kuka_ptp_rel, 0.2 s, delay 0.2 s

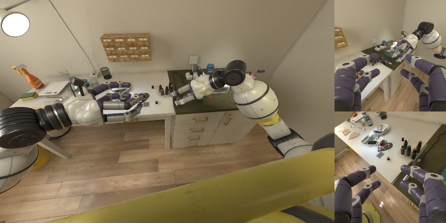R joints 38 42 -23 126 -117 83 -69, 703 -226 162, 51 52 -68, 58 -80 -17, 80, tips 29 -59 234, 29 47 235, -29 47 235, -29 -47 235. L joints 37 42 -29 143 -122 54 -74, 579 55 306, 51 -83 -22, -85 -52 0, 85, tips 29 61 235, 29 -50 235, -29 -50 235, -29 50 235. Torso joints 519. Camera 150 -17 633, 67 -15 -73, -21 -98 0

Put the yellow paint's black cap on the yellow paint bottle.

R: PTP_REL {A1 4.23, A2 -3.79, A3 -4.39, A4 -3.43, A5 -2.93, A6 4.00, A7 3.30}
R: GRIP(44.9)
R: SET_thumb({thumb_x 0.0, thumb_y 7.9, thumb_z 0.0})
R: SET_index({index_x 0.0, index_y -5.5, index_z 0.0})
R: SET_middle({middle_x 0.0, middle_y -5.5, middle_z 0.0})
R: SET_ring({ring_x 0.0, ring_y 5.6, ring_z 0.0})
L: PTP_REL {A1 -3.59, A2 -1.21, A3 -0.41, A4 -1.05, A5 -4.60, A6 -2.85, A7 -0.79}
L: GRIP(53.4)
L: SET_thumb({thumb_x 0.0, thumb_y -9.0, thumb_z 0.0})
L: SET_index({index_x 0.0, index_y 0.8, index_z 0.0})
L: SET_middle({middle_x 0.0, middle_y 0.8, middle_z 0.0})
L: SET_ring({ring_x 0.0, ring_y -0.8, ring_z 0.0})
